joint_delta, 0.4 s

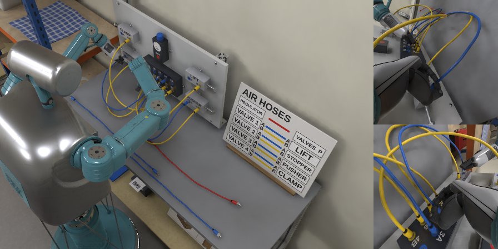R joints 88 -4 -86 65 55 -62 -30, 596 95 136, 58 -31 -75, 7 94 -34, 0, tips 18 37 106, 19 54 108, 6 45 63. L joints 47 32 -2 76 61 -92 -93, 590 357 110, 44 12 -89, -8 99 10, 0, tips 17 -35 107, 19 -50 108, 7 -45 63. Torso joints 300. Base. Camera -196 -887 1337, 46 45 -77, 70 -72 0

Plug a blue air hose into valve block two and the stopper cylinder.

R524501489499526502501500t501509496i502492495m500500500 L514495493486496502498501t502490495i502509493m500500500 B500500500
